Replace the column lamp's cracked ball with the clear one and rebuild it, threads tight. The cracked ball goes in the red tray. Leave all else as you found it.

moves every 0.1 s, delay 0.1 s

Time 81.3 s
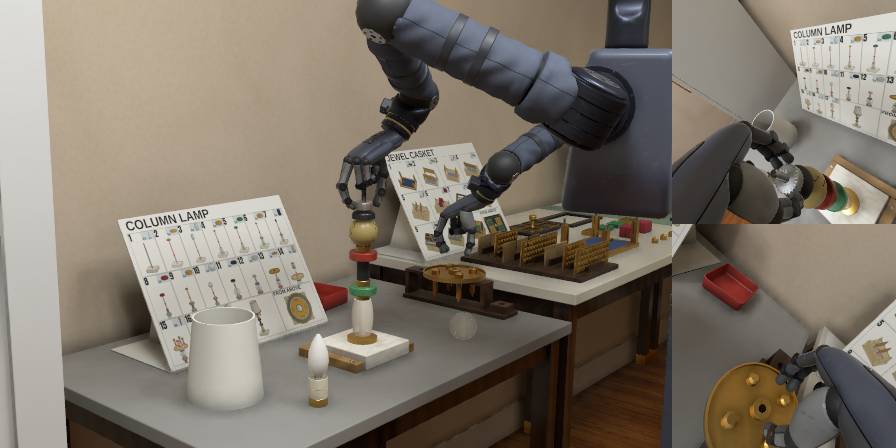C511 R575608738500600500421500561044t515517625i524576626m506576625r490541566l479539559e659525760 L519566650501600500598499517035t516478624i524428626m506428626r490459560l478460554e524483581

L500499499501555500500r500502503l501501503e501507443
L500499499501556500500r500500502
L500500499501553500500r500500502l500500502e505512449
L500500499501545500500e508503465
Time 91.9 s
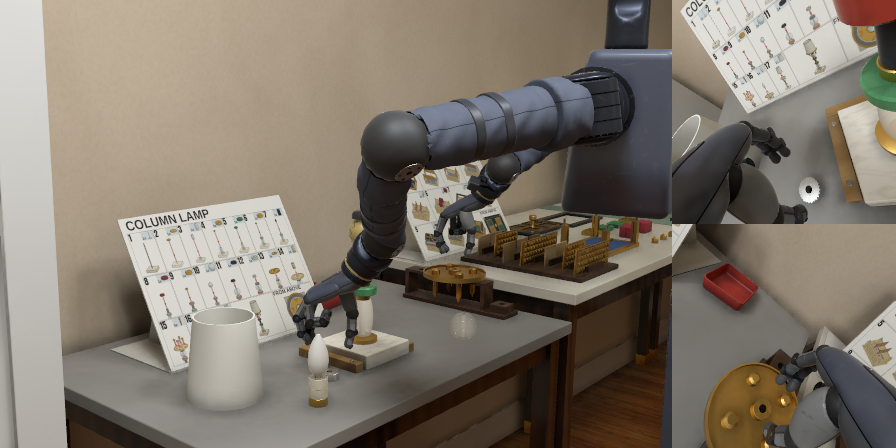C511 R575608738500600500421500561044t515517625i524576626m506576625r490541566l479539559e659525760 L503620618500600500592500462058t515490624i523417626m506417626r490460566l479461560e526529541

L505445510499502499500e502474494
Re499499500 L507446513500502500500e502476496
L508446517500503500500e500478500
L509448519500503500500e498477505
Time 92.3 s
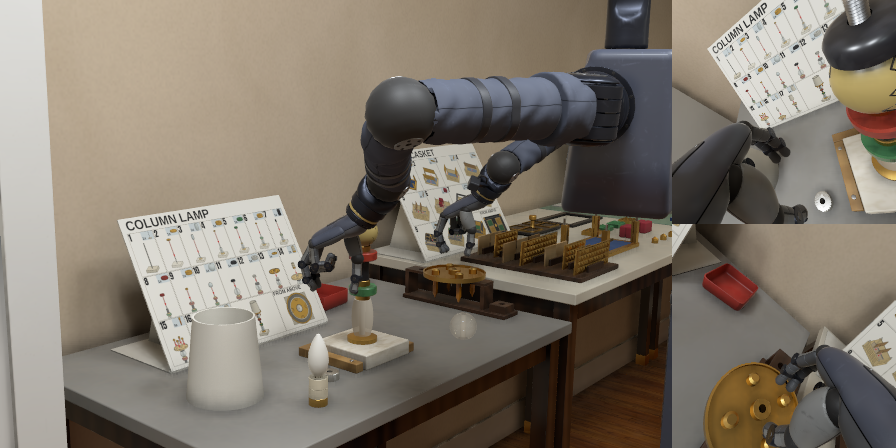C511 R575608738500600500421500561044t515517625i524576626m506576625r490541566l479539559e659525760 L506596623500600500592500460058t515490624i523417626m506417626r490460566l479461560e527518537

L510450523500504500500
L512451525500504500500
L514453528499504499500
L515454530499504499500e493472526
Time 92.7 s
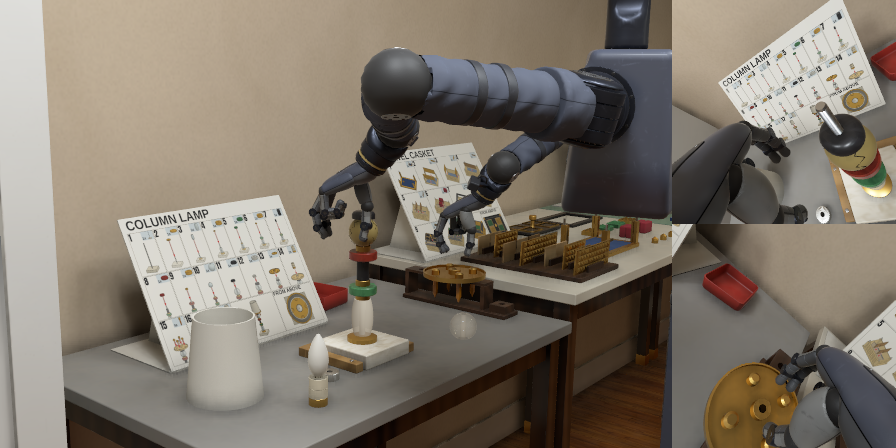C511 R575608738500600500420500561044t515517625i524576626m506576625r490541566l479539559e659525760 L511575632500600500589500455058t515490624i523417626m506417626r490460566l479461560e525509541

L515457532500505500500e494472528
L515460533500505500500e495475528
L513469527500504500500e497479525
L510479519500503500500e498486518
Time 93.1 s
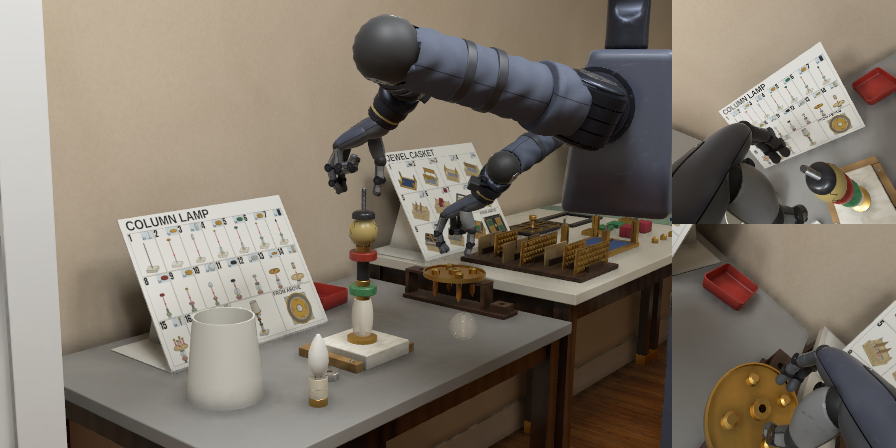C511 R575608738500600500421500561044t515517625i524576626m506576625r490541566l479539559e659525760 L518556647500600499586500448058t515490624i523417626m506417626r490460566l479461560e523496555

L505489510
hold
hold
hold
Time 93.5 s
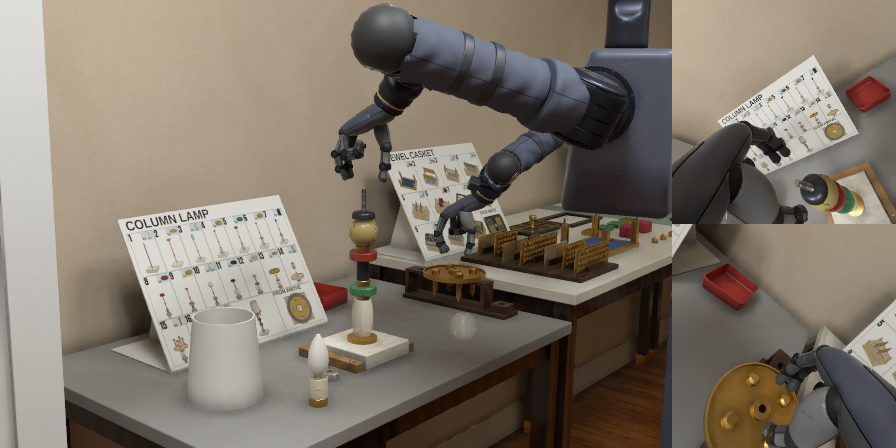C511 R575608738500600500421500561044t515517625i524576626m506576625r490541566l479539559e659525760 L519553649500600500585500447058t515490624i523417626m506417626r490460566l479461560e522494558

L500510500
L500521500t500495500i500504500m500504500
L499531500i500501500m500502500
L499535499t500489499i500504499m500504499r500499498l500500498
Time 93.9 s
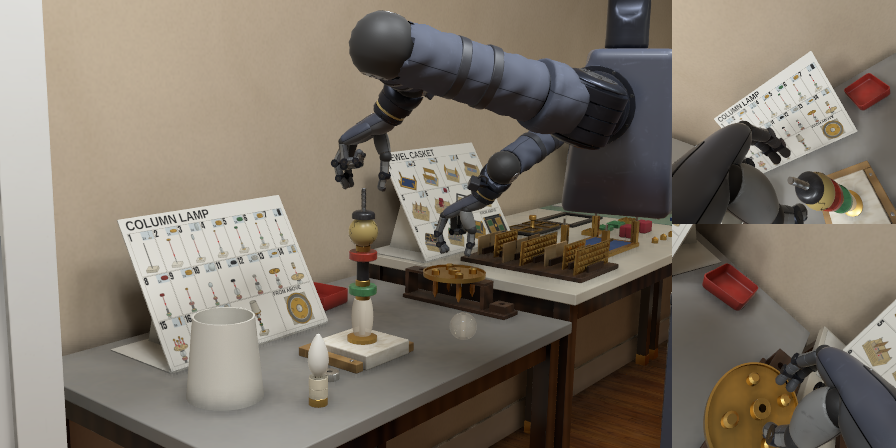C511 R575608738500600500420500561044t515517625i524576626m506576625r490541566l479539559e659525760 L519561650500600500585500447052t515486625i523419626m506419626r490460566l479461560e521498558

L500533499t500498500i500501500m500502500r500499500l500499500e496513505
L500526500t500493499i500505500m500505499r500500499l500500499e497509505
L500513500t500503500i500501500m500501500r500500501l500500501e498507502
L501504500
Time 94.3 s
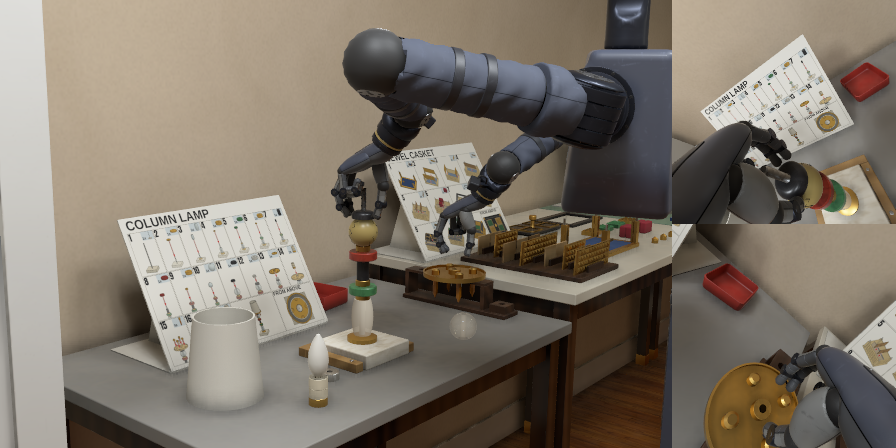C511 R575608738500600500421500561044t515517625i524576626m506576625r490541566l479539559e659525760 L519572649500600500585500447043t515481624i523423625m506423625r490460565l479461559e519503560

Lt500505500
L500500500t500497500i500504500m500504500
hold
Lt500495500i500504500m500504500
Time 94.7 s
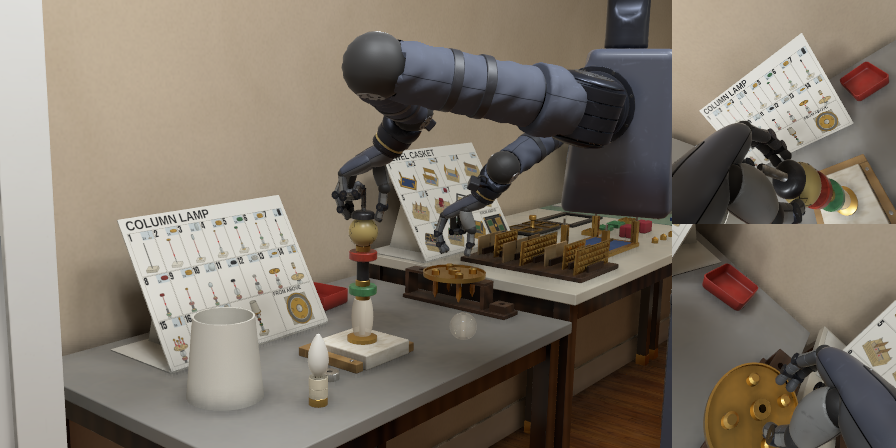C511 R575608738500600500421500561044t515517625i524576626m506576625r490541566l479539559e659525760 L519572649500600500585500447041t515482624i523425625m506425625r490460566l479461559e519503560

Lt500496500i500504500m500504500
Lt500501500i500504500m500499500
Lt500495500i500502500m500502500
Lt501488498i500504499m500505498r500500497l500500498
Lt501484497i500505499m500507498l501500497
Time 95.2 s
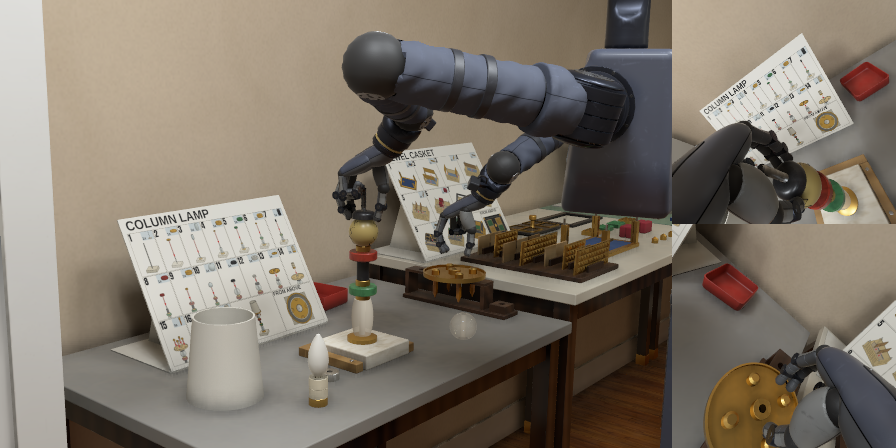C511 R575608738500600500421500561044t515517625i524576626m506576625r490541566l479539559e659525760 L519572649500600500585500447040t515481624i523427625m506426625r490460566l479461559e519503560

R500498500t500497500i500504500m500504500 L500498500t501489498i499504499m500505499r500500497
R500490500t500488500i500512500m500512500 L500489500t501488498i499506499m500507499r500500497l501499497
R500480499 L500478500i499507499r500500497
R498465497501499500500 L500466499t501487498m500507498r500500497l500500498
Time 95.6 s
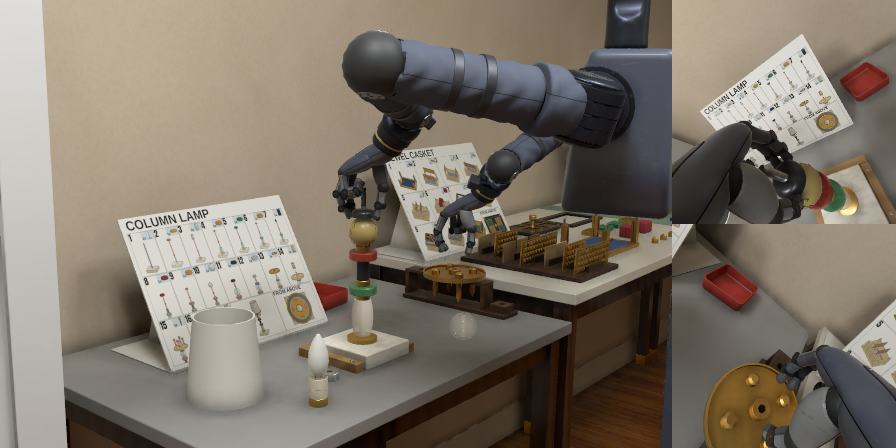C511 R575606738500600500421500561054t515513625i524581626m506581625r490541566l479539559e660525760 L519570649500600500585500447037t515479624i523427625m506427625r490460562l479460556e520502560

R497454494 L500457499r500500497l500500498e508477493
R494449490500498500500 L498451498t501486497l500500498
R491450486500496500500 L495449495r500499498l500499498
R487453480500495500500 L487453485t501485497m500507498
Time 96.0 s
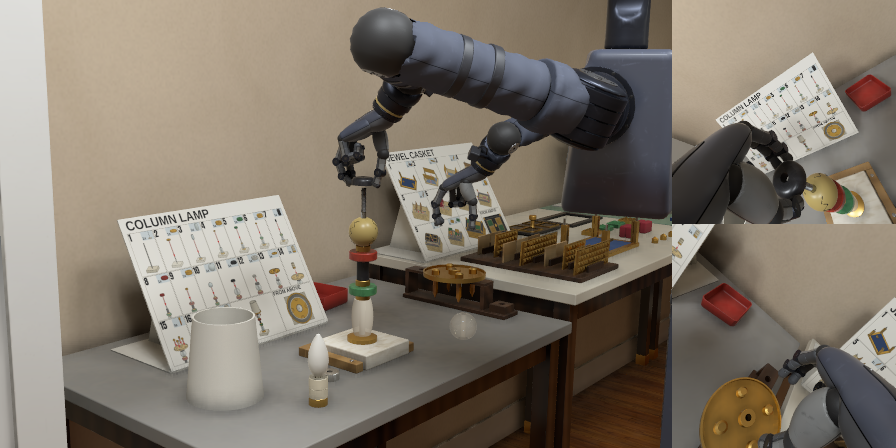C511 R574589735500600500420500559068t515505625i524588626m506588625r490541566l479539559e663520760 L519553649500600500585500447037t515480624i524428625m506427625r490460558l479460553e523494557

R484457475500495499500e477482502 L478462475i499507499r499499499l500499499
R480462469500493499500 L469478465r499499499l500499499e514505463
R477466464500492500500 L464493459t501485497m500508498e514513461
R475473461500492500500 L462504457t501484497i499508498r500499499e514519463
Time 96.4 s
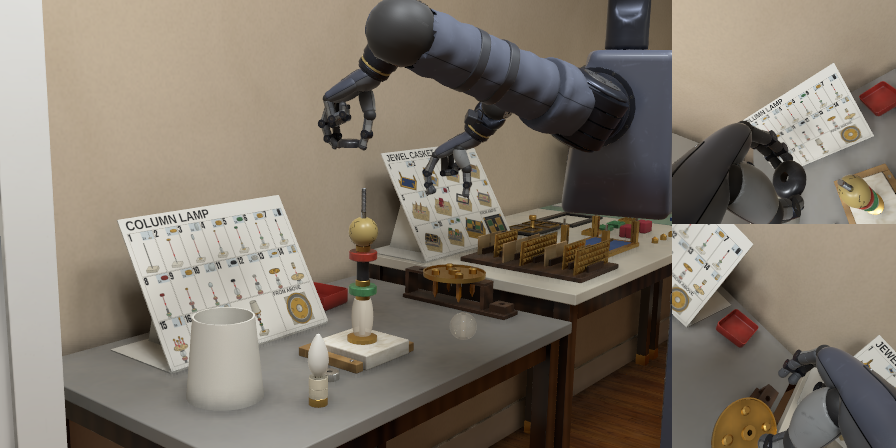C511 R568570725500600500415500552068t515505625i524588626m506588625r490541566l479539559e654513760 L510537640500600500585500447037t515479624i523428626m506427625r490458557l478459552e528492545

R474479459500491500500 L463509458t501483496i499509498r500499499e514521467
R473485457500490500500 L463510459e514520471
R472488456499490500500 L463510459i499508498e514518475
R472492456499490500500 L463510459e513516479
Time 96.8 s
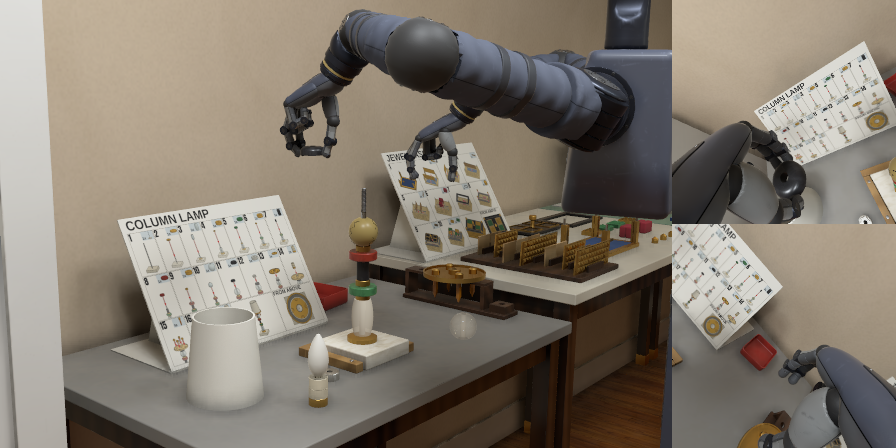C511 R556560708500600501409500541068t515505625i524588626m506588625r490541566l479539559e634506758 L494540622500600500585500447037t515479624i523428625m506427625r490458556l478458551e534501531

R472494455500490500500 L465510460e512514482
R473495455500490500500 L472508468
R472495455500490501500 L481505478
R472495456499490501500 L490502490
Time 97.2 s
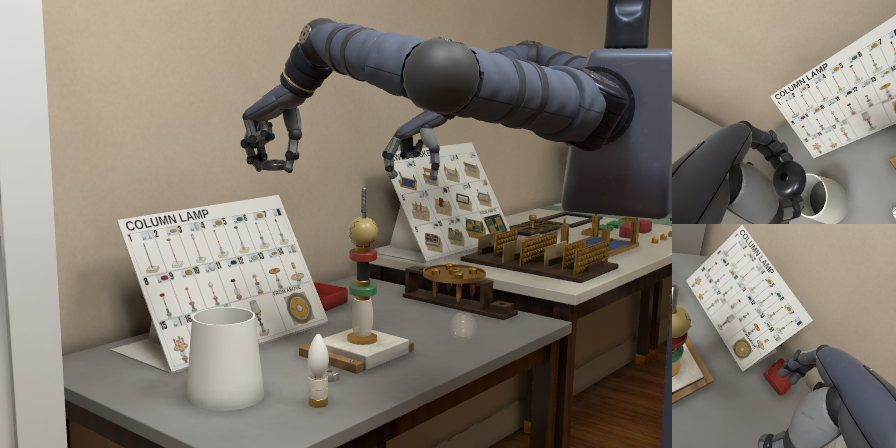C511 R544558689501600501404501527068t515505625i524588626m506588625r490541566l479539559e613502749 L479544606500600500585500447037t515479624i523428625m506427625r490457556l478458551e538506523

R473496456499490500500 L497500497
R473495456500490500500e465496470
R472495455500490501500e467495467
R472494455500490501500e470497467
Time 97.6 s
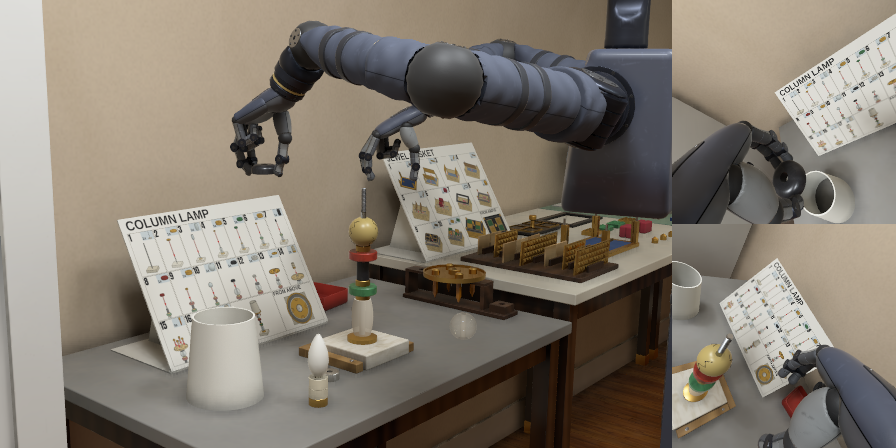C511 R532556670501600500401501512068t515505625i524588626m506588625r490541566l479539559e597501737 L477545603500600500585500447037t515479624i523428625m506427625r490457556l478458551e539507522

R474495457500490501500e474500469
R479496467499492501500
R486498478499495501500
R494499490
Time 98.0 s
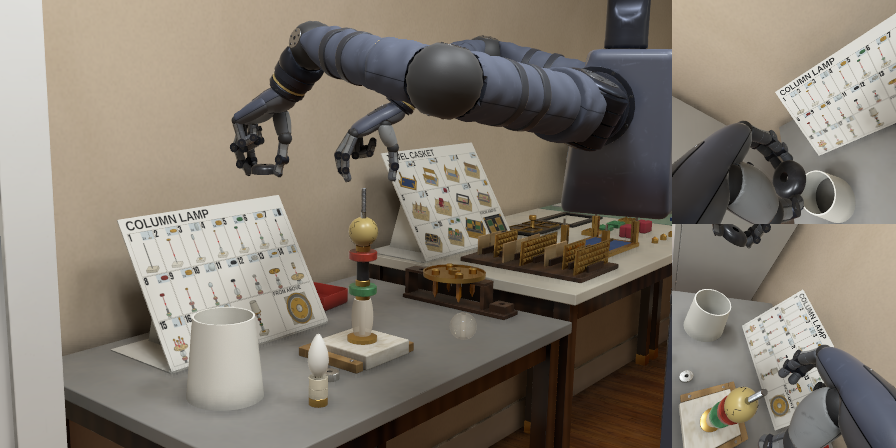C511 R521554652500600501400500498068t515505625i524588626m506588625r490541566l479539559e585500724 L476545603500600500585500447037t515479624i523428625m506427625r490457556l478458551e539507522

R499499497
R500499500500500500500
hold
hold
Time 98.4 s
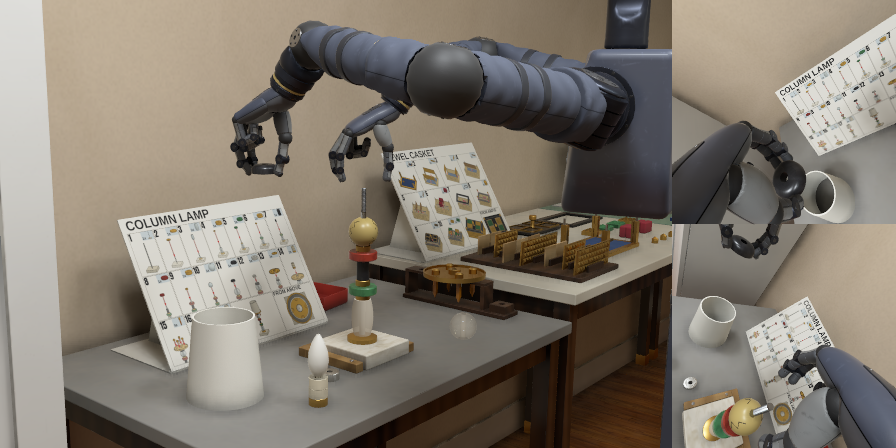C511 R519553649500600500400500496068t515505625i524588626m506588625r490541566l479539559e583500722 L477544603500600500585500447037t515479624i523428625m506427625r490457556l478458551e539507522

R501510500
R501520501
R501530501
R500534501t500503500i500497500m500496500e497517501
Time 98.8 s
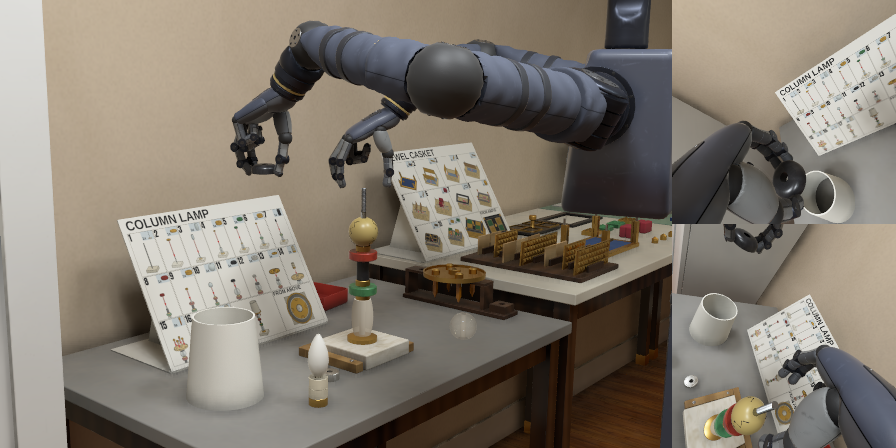C511 R519557649500600500400500496068t515505625i524588626m506588625r490541566l479539559e583503722 L477544603500600500585500447037t515479624i523428625m506427625r490457556l478458551e539507522

R500538500t500504500e496519499
R500537500e497517499
R501531500t500504500i499498500m500498500e497516498
R501524500t500501500i500499500m501500500
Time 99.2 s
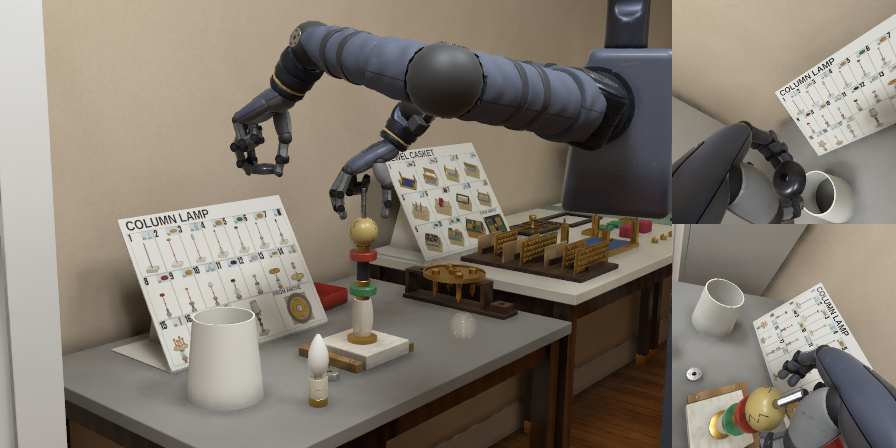C511 R519575650500600500400500496061t515509625i524585626m506584625r490541566l479539559e581512721 L477545603500600500585500447037t515479624i523428625m506427625r490457556l478458551e539508522

R501513500t500505500i500497500m500497500
R501505500t500499500i500501500m500501500
R500500500i500501500
Rt500503500i500496500m500496500
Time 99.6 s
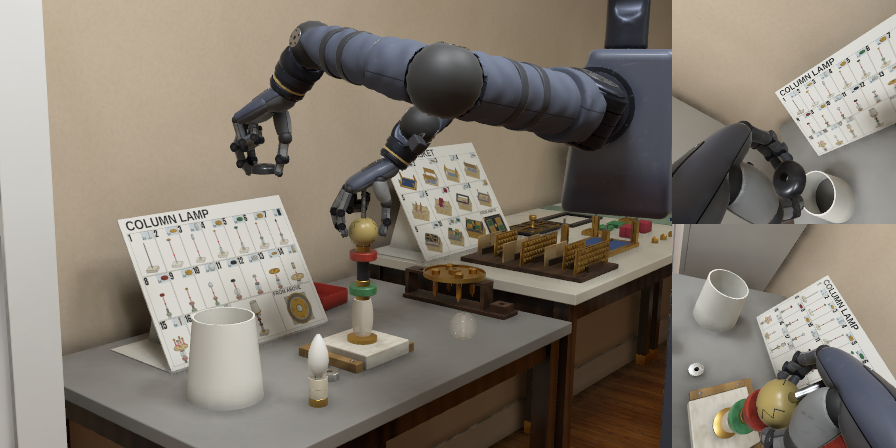C511 R519579649500600500400500496058t515511625i524584626m506583625r490541566l479539559e581514721 L477545603500600500585500447037t515479624i523428625m506427625r490457556l478458551e539507522

Rt500504500
Rt500504500i500495500m500495500
Rt500504500i500495500m500495500
Rt500501500i500499500m500499500
Rt500508499i499497499m500497499r500500499l500500499
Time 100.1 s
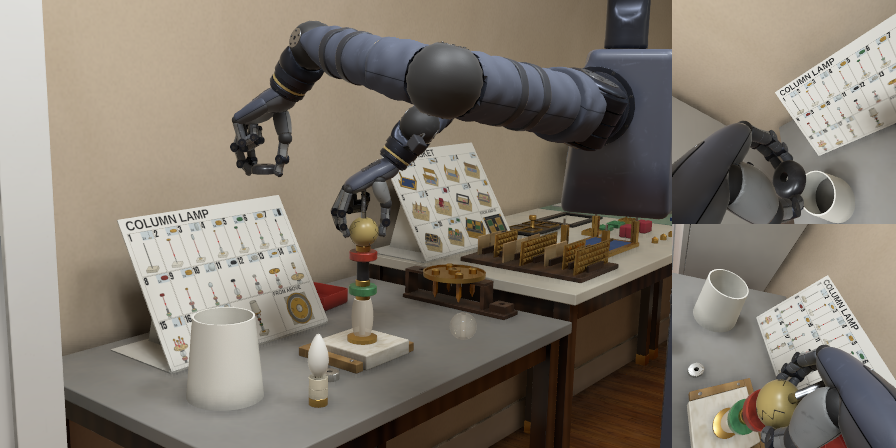C511 R519579649500600500400500496051t515513625i524579626m506579626r490541566l479539559e581514721 L477545603500600500585500447037t515479624i523428625m506427625r490457556l478458551e539507522

Rt501515498i499494499m500494498r500500497l500500497
Rt501519497i499491499m500491498l501500497
R500497500r500500497
R500488500t501519497i499489499m500489498r500500497l501501498
R500477500l500500498
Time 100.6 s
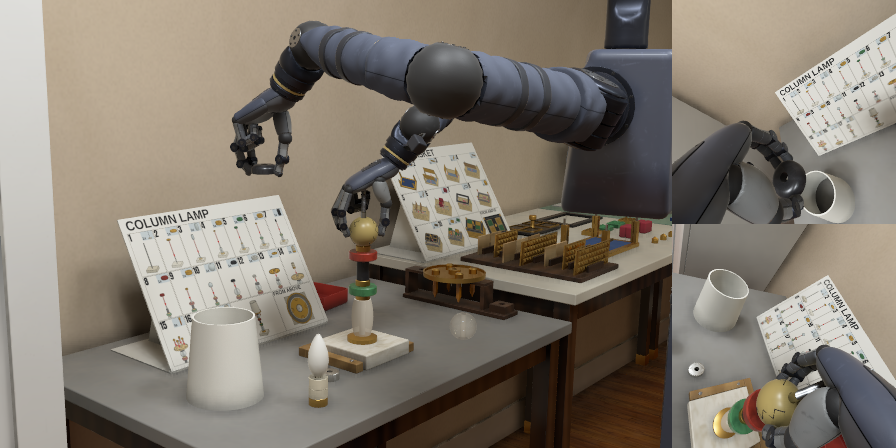C511 R519579649500600500400500496048t515515625i524579625m506578625r490540562l479539556e581514721 L477545603500600500585500447037t515479624i523428625m506427625r490457556l478458551e539507522

R500465500r500500497l500500498
R501456500l500500498e504473500
R501451500r499501497l500501498
R500451500
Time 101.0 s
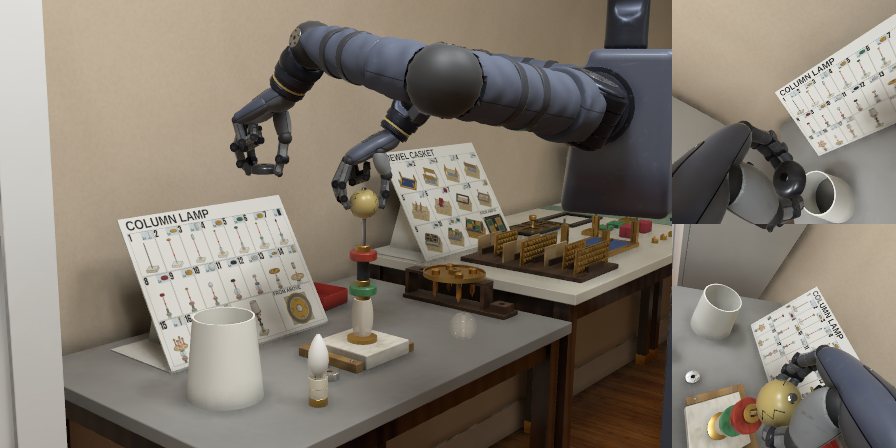C511 R519563649500600500400500496048t515515625i524578626m506577625r491540559l479540553e582507722 L477545603500600500585500447037t515479624i523428625m506427625r490457556l478458551e539507522

R499451502
R499452506500501500500r500501499l500501499
R496460518500503500500e511480506
R492472531500506500500
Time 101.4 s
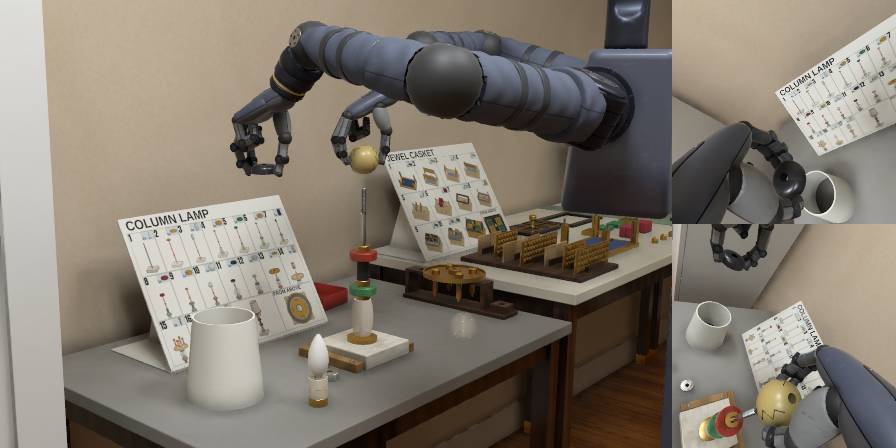C511 R518542653500600500400500498048t515515625i524578626m506577625r490542557l478541552e586495723 L477545603500600500585500447037t515479624i523428625m506427625r490457556l478458551e539507522

R488490544500509500500r500501499
R486504552500510500500 Lt500483496m500509497r500499500
R485512555500511500500
R485512555500511500500e514507519
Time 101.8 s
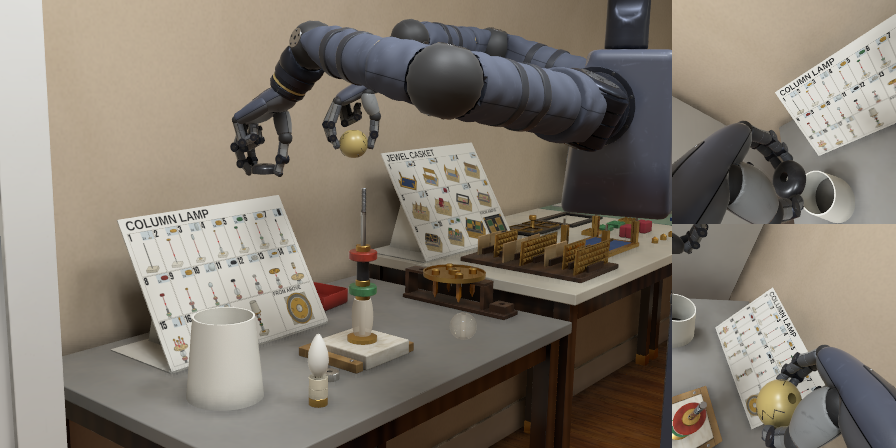C511 R513541673500600500401500513048t515515625i524578626m506577625r490543556l478542551e592497731 L477545603500600500585500447036t515479624i523428625m506427625r490457556l478458551e539507522

R486513553500511500500
R486513552500511500500
R487517551501510500500
R486521551501510500500
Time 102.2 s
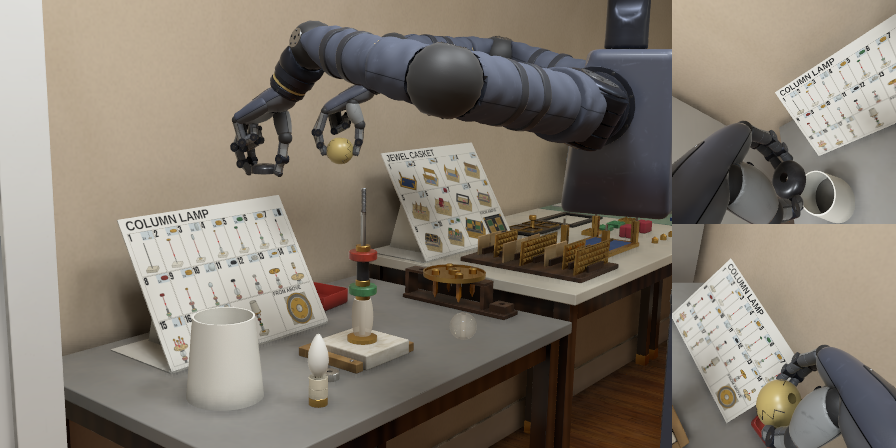C511 R507546693500600500404501526048t515515625i524578626m506577625r490543556l478542551e595500736 L477544603500600500585500447036t515479624i523428625m506427625r490457556l478458551e539507522

R486525550500510501500
R488528547500510501500e504514507
R489532544500509501500
R489536540500508500500
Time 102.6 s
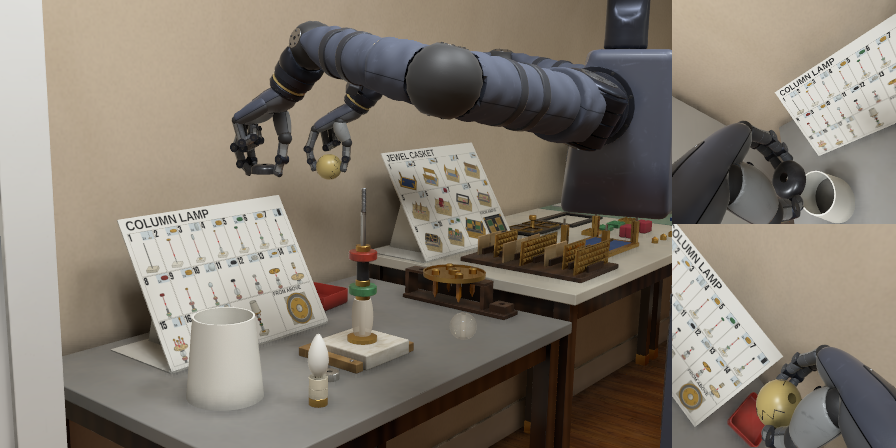C511 R502558714500600500408500540048t515515625i524578626m506577625r490543556l478542551e598506740 L477545603500600500585500447036t515479624i523428625m506427625r490457556l478458551e539507522

R490541536501507500500
R491544532501507500500
R493548528500506501500e496523498
R494550523500505501500e494523495
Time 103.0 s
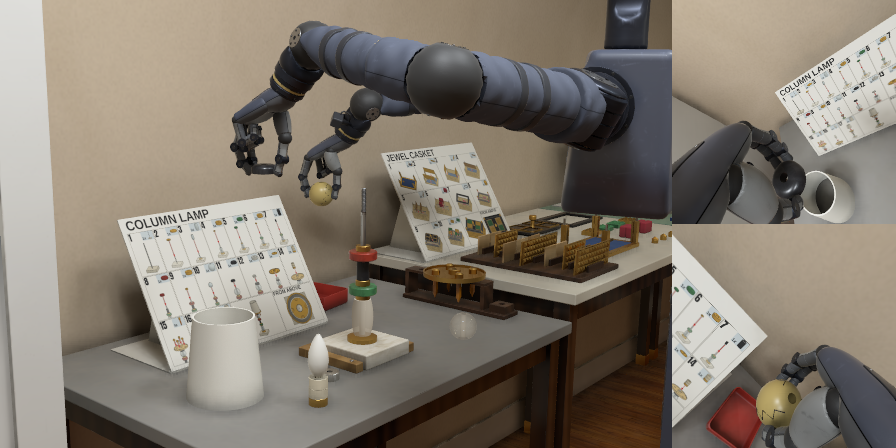C511 R497579731501600500414501550048t515515625i524578626m506577625r490543556l478542551e596518740 L477545603500600500585500447036t515479624i523428625m506427625r490457556l478458551e539507522

R496552518500504501500
R497554513501503500500
R497555509
R497552506500501501500
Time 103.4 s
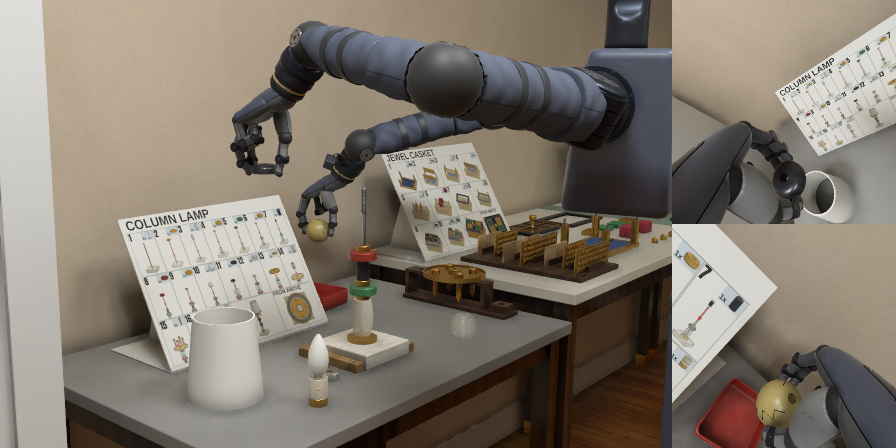C511 R496599737501600500416501554048t515515625i524578626m506577625r490543556l478542551e594528737 L477545603500600500585500447036t515479624i523428625m506427625r490457556l478458551e539507522

R499542502e495523489
R500529500e495514491
R500514499
hold
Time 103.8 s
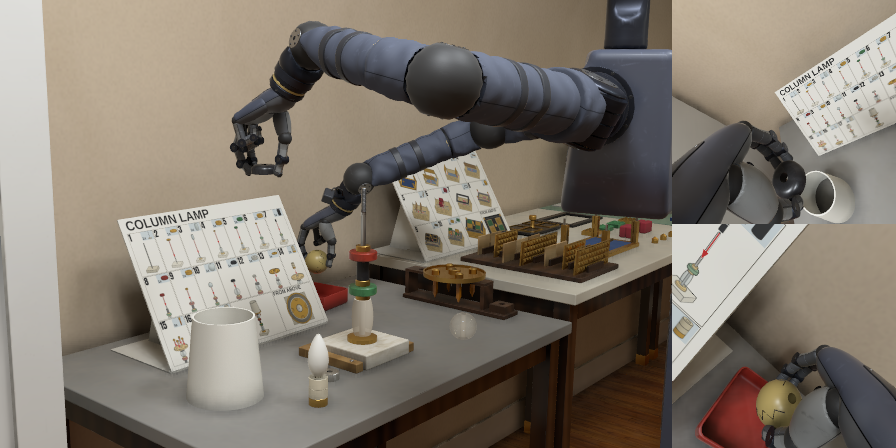C511 R496616739500600500416500555048t515515625i524578626m506577625r490543556l478542551e592538733 L477545603500600500585500447036t515479624i523428625m506427625r490457556l478458551e539507522

hold
hold
hold
R501508498
R502519496
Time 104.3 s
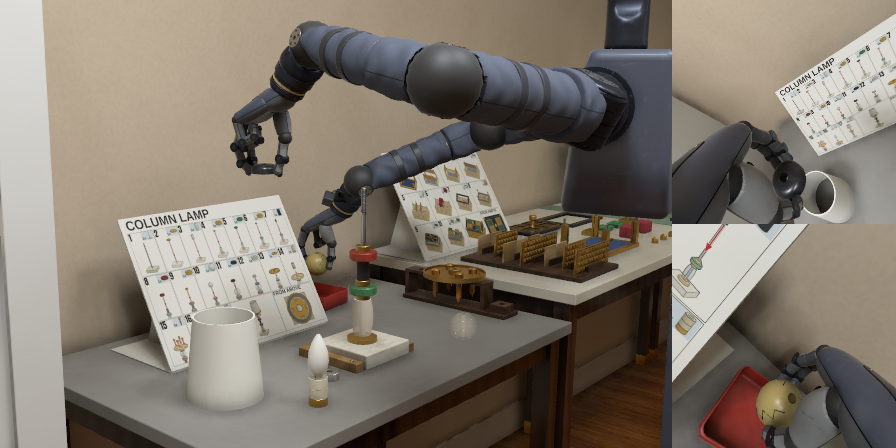C511 R495616738500600500416500555048t515515625i524578626m506577625r490543556l478542551e591539732 L477545603500600500585500447036t515479624i523428625m506427625r490457556l478458551e539507522

R503528496
R502531499
R501527499
R500520500t501515498i500492499m500493498
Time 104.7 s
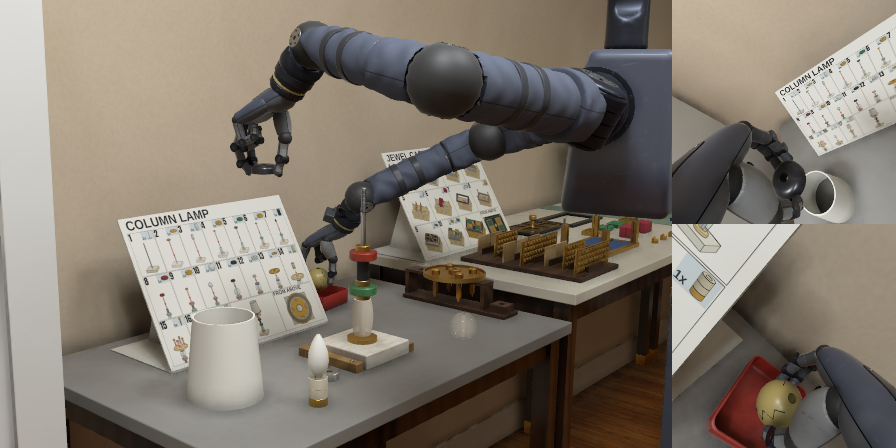C511 R496627737500600500416500555048t515515625i524578626m506577625r490543556l478542551e591545728 L477545603500600500585500447036t515479624i523428625m506427625r490457556l478458551e539507522

R500510500t500505500i500497500m500497500 Lt502483496
Rt500499500i500501500m500501500
Rt500498500i499502500m500502500
R500500500t500497500i500503500m500503500
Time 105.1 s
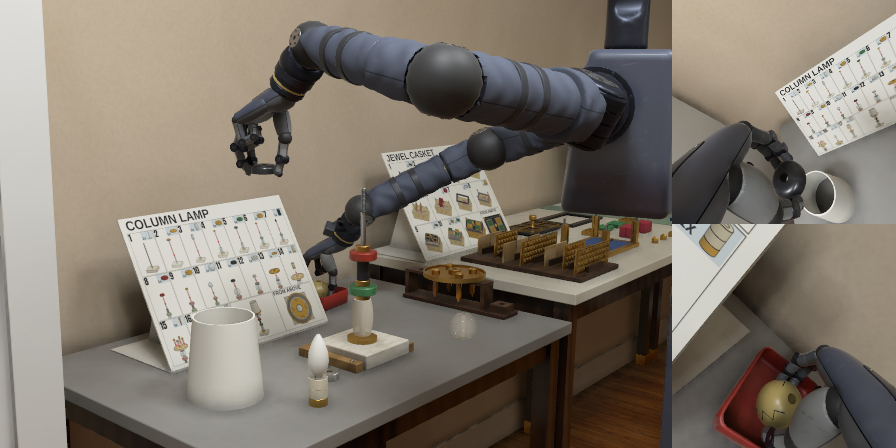C511 R496633737500600500416500555051t515513625i524579626m506579626r490543556l478542551e590549725 L477545603500600500585500447037t515479624i523428625m506428625r490457556l478458551e539507522

Rt500496500i500504500m500504500
Rt500496500i500505500m500505500r500500503l500499501
Rt500498500r500499504l501498505
Rr500498507l500499504
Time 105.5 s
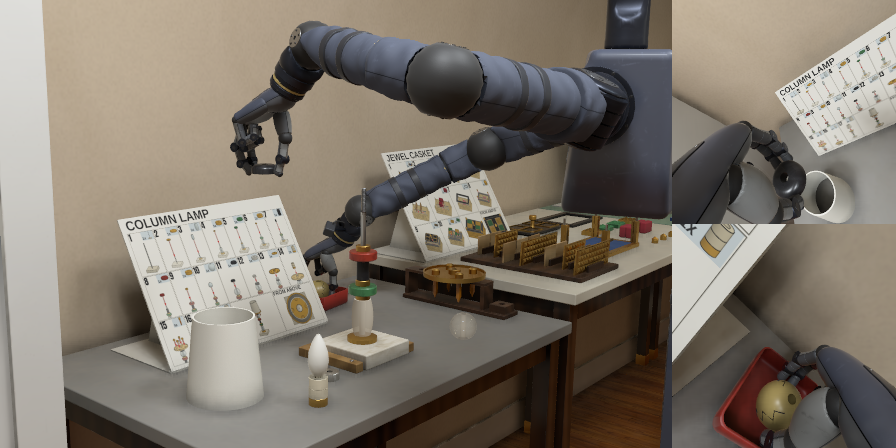C511 R496633737500600500416500555060t515509625i524584626m506584626r490542558l478541552e590549725 L477545603500600500585500447037t516479624i523428625m506428625r490457556l478458551e539507522

Rl500499502
Rr500501503l500500502
Rr500500502
Rm500501500r500500502
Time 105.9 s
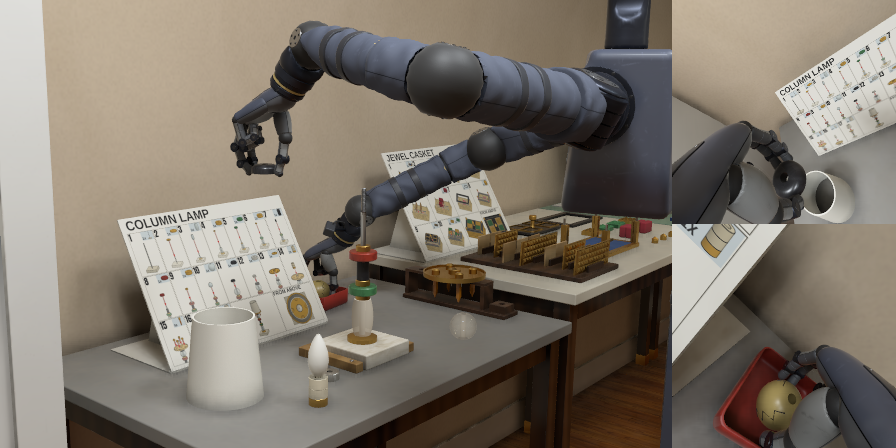C511 R496633737500600500416500555061t515508625i524585626m506584626r490541564l478540556e590549725 L477545603500600500585500447037t516479624i523428625m506428625r490457556l478458551e539507522

R500498500t500497500i500503500m500505500l500500502
R500489500m500506500r500499501
R500478500t500497499m500506499e502484512
R501463500m500501500l501500501e505474519
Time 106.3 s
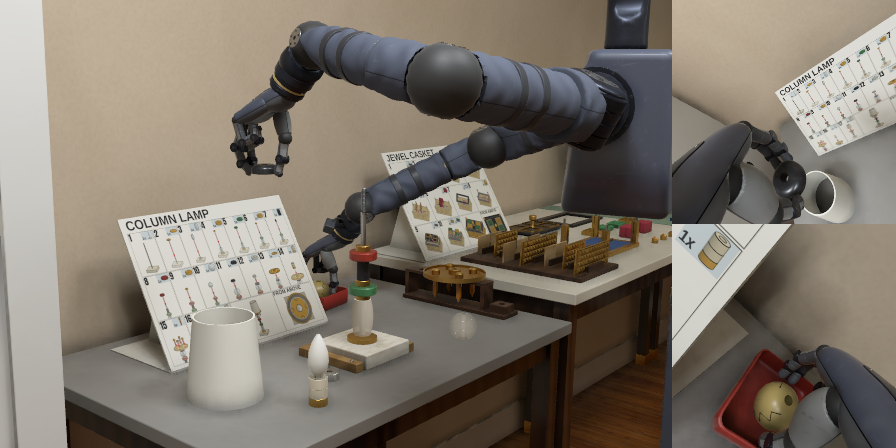C511 R496630737500600500416500555067t515506625i524588626m506589626r490540566l478540559e590548726 L477545603500600500585500447037t516479624i523428625m506428625r490457556l478458551e539507522

R503452499t500499500m500499500e508469523
R507446495500499500500m500498500l501499501e512467525
R513448490500498499500e515468524
R522456483500496499500e521472525
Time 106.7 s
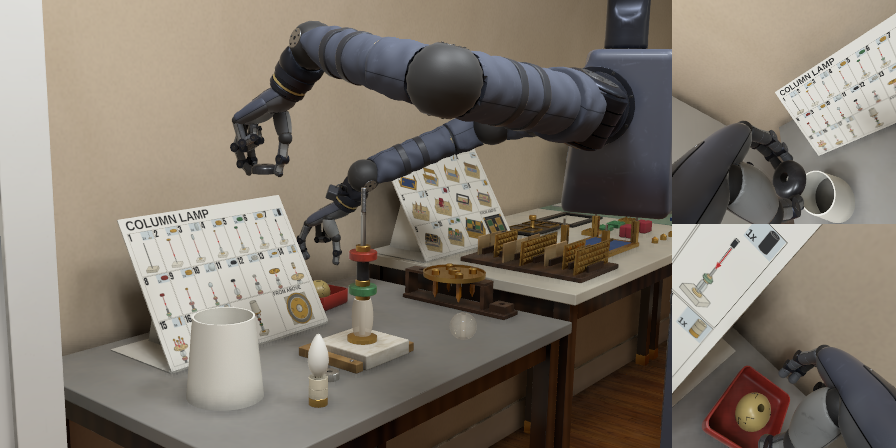C511 R498610736499600501416499554069t515505624i524588626m506589625r490540566l479539560e593536735 L477544603500600500585500447037t516479624i523428625m506428625r490457556l478458551e539507522

R531467475499494499500e523478524
R538481469499493499500e526486522
R542494467500492500500e524494518
R543507466500492500500e521501514
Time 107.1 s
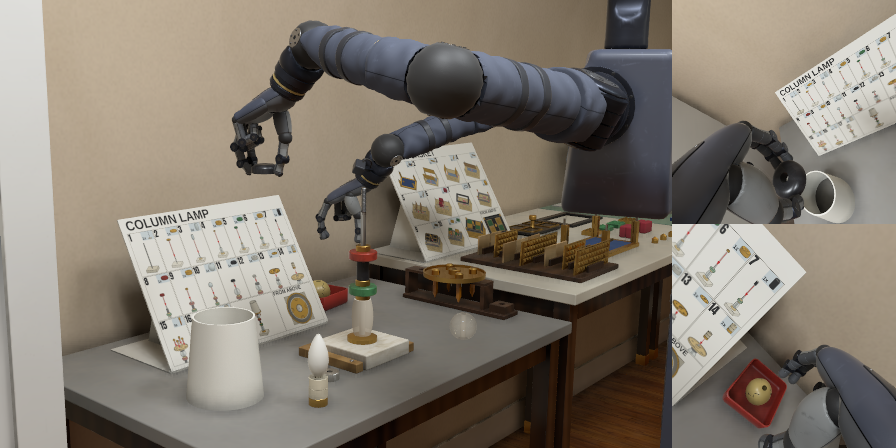C511 R511597725499600501412499547068t515505625i524588626m506589625r490540566l479539560e603526745 L477544603500600500585500447037t516479624i523428625m506428625r490457556l478458551e539507522

R543514466499492499500e518504511
R542517466499492499500e515507508
R542517466499493499500e513510506
R542517466500493499500e512513505
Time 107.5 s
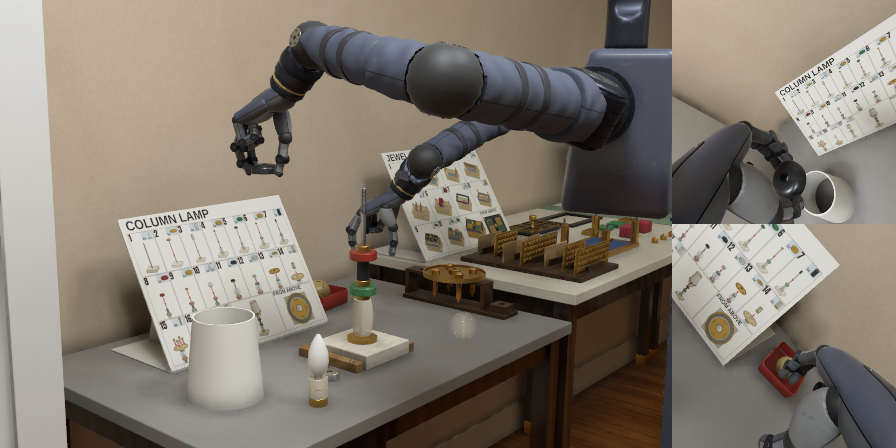C511 R531604708499600500406499535068t515505625i524588626m506589625r490540566l479539560e613529750 L477545603500600500585500447037t516479624i523428625m506428625r490457556l478458551e539507522

R542517467500492499500e510514503
R542517466500492499500e508514502
R542517467499493500500e506514500
R541517467499493500500
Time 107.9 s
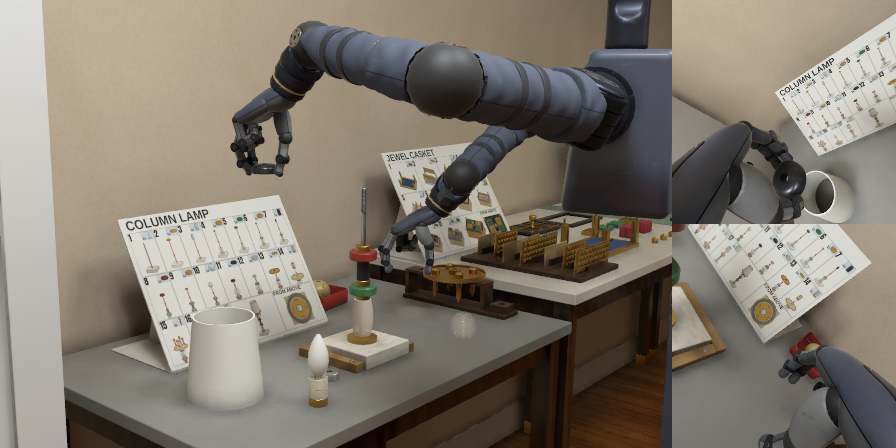C511 R547610696500600501403500526068t515505625i524588626m506589625r490540566l479539560e616533751 L477545603500600500585500447037t516479624i523428625m506428625r490457556l478458551e539507522

R541516467500492500500
R541516467500492499500
R539516468500493499500e499521493
R532513475500495500500e497517493 Lt500483496
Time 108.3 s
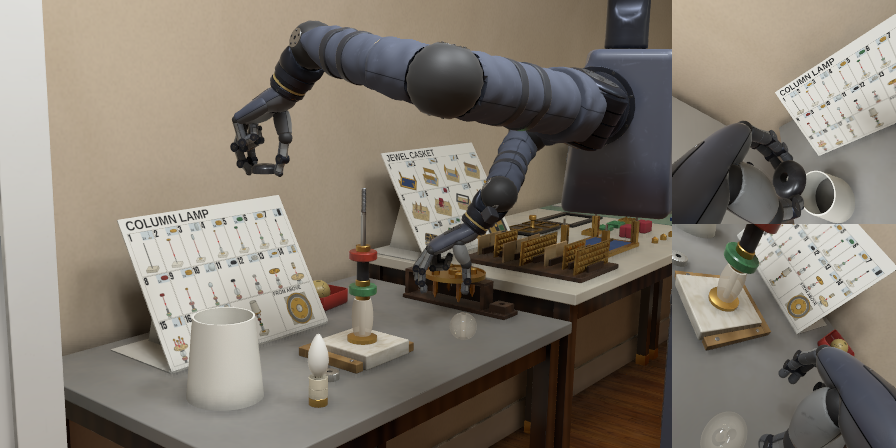C511 R564617682500600500401500515068t515505625i524588626m506589625r490540566l479539560e618542750 L477544603500600500585500447037t516479624i523428625m506428625r490457556l478458551e539507522

R522509482500496500500
R511505491
R504501497
hold
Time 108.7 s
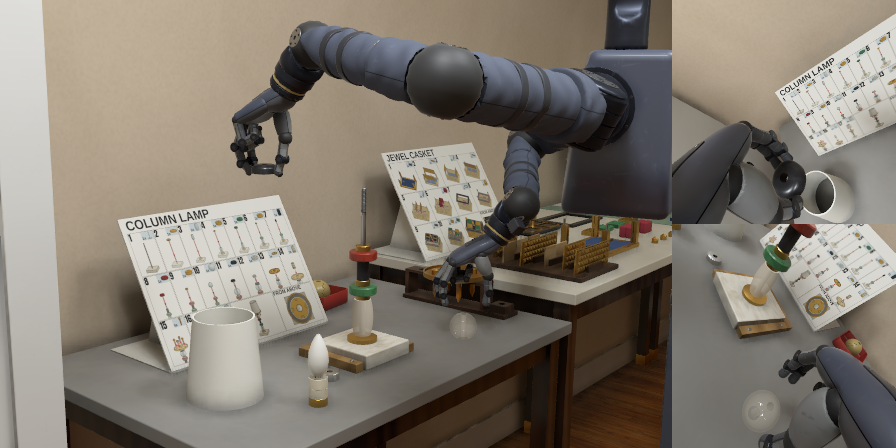C511 R572620675500600500401500510068t515505625i524588626m506589625r490540566l479539560e617548747 L477545603500600500585500447037t515479624i523428625m506428625r490457556l478458551e539508522

hold
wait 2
R499507501
R498514502t500503500i500497500m500496500
R499522501t500504500
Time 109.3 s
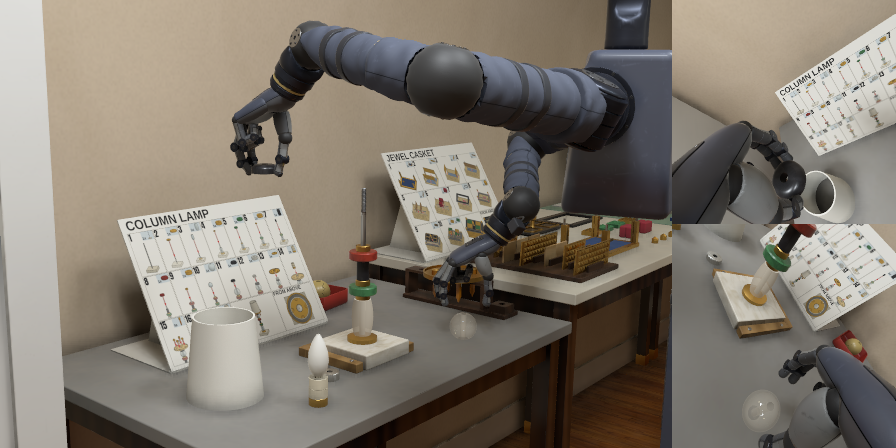C511 R572622675500600500401500511068t515505625i524588626m506588625r490540566l479539560e617549747 L477545603500600500585500447037t515479624i523428625m506428625r490457556l478458551e539508522

R499526501t500502500i500499500m500499500e501511495
R500524501t500509500i500496500m500496500r500501498l500501498e501510495
R500518500t500502500i500499500m500498500r500501500l500501500e500508496
R501510500t500510499i500495499m500494499r500500499l500500499
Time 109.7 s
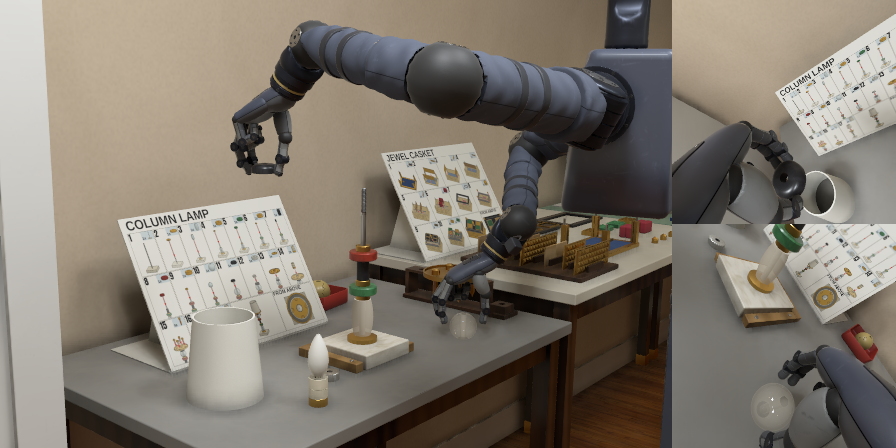C511 R571631676500600500401500510060t515510625i524585626m506585625r490540565l479539559e618552746 L477544603500600500585500447037t515479624i523428625m506428625r490457556l478458551e539507522

Rt500497500i500501500m500501500r500500501l500499501
Rt500496500
Rt500499500i500496500m500496500
Rt500499500i500495500m500495500
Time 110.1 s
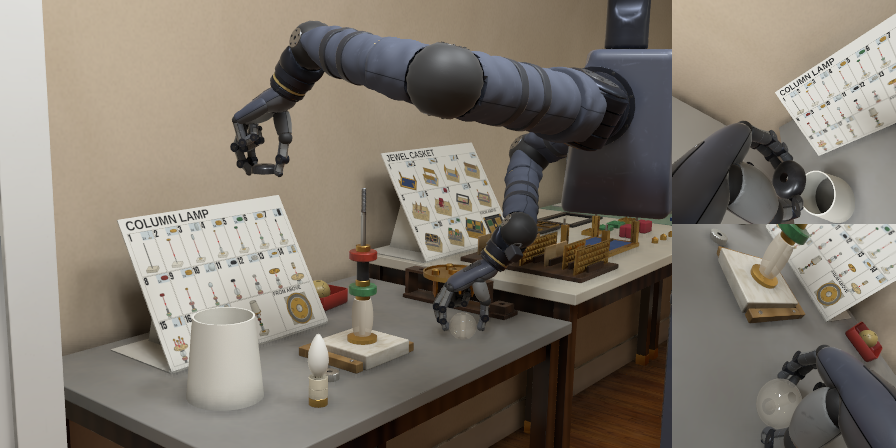C511 R571634676500600500401500510058t515511625i524584626m506583625r490540566l479539559e618554745 L477545603500600500585500447037t515479624i523428625m506428625r490457556l478458551e539507522

Ri500495500m500495500
Rt500504500i500499500m500499500
Rt501513499i500496499m500496499r500500498l500501498
Rt501521497i499492499m500493498r500500497l501500497
